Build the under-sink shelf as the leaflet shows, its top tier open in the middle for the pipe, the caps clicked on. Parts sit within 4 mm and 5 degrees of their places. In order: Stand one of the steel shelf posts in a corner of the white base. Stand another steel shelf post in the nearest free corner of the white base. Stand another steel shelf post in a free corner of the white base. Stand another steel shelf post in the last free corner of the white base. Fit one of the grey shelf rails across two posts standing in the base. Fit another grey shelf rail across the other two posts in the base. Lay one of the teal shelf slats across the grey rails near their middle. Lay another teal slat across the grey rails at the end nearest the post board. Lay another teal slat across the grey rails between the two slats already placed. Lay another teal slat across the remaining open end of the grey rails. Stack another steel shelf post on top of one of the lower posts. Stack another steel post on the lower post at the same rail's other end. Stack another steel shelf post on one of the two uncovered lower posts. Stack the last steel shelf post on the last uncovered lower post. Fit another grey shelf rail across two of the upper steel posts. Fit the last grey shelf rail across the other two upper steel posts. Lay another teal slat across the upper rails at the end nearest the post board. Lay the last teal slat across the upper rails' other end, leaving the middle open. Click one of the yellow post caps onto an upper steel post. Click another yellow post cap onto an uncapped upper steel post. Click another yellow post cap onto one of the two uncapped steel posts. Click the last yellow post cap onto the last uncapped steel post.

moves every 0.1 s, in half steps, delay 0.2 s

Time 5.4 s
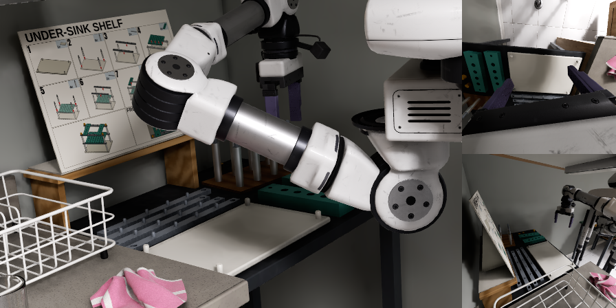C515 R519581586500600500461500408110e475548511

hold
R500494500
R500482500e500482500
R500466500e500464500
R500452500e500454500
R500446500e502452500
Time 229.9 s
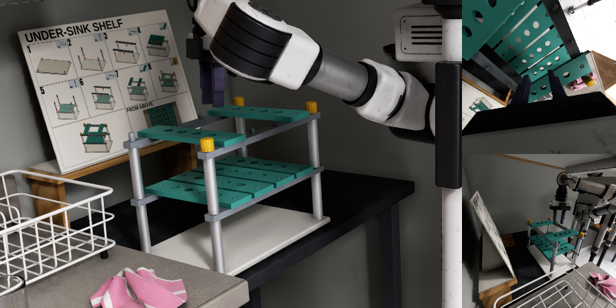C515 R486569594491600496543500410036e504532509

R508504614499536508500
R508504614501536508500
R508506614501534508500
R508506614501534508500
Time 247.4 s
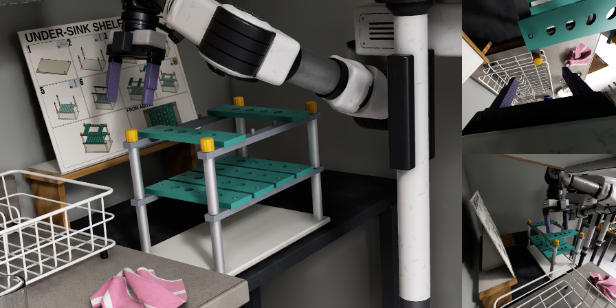C515 R448562586478594474576500435089e500534523

hold
hold
hold
hold
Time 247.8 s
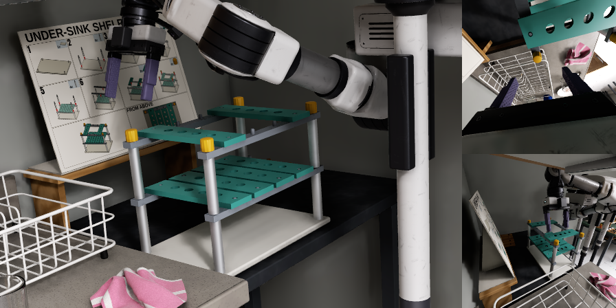C515 R448561586478594474576500435089e500533524

hold
hold
hold
hold
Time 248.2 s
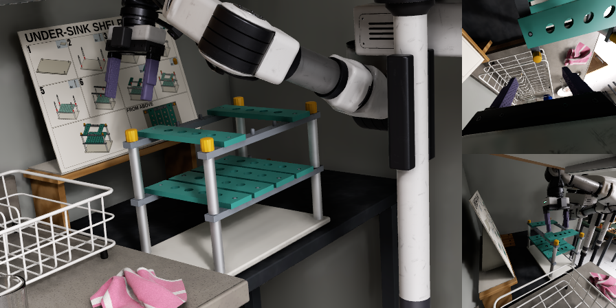C515 R448561586477594474576500435089e500533524

hold
hold
hold
hold
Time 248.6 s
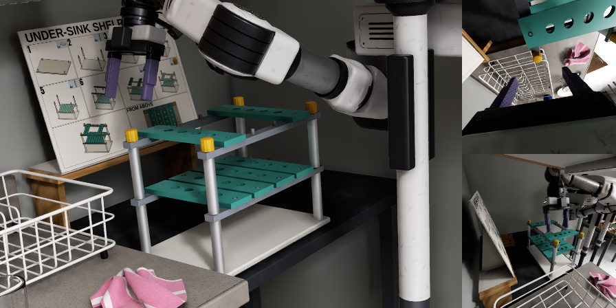C515 R448561586477594474576500435089e500533524

done
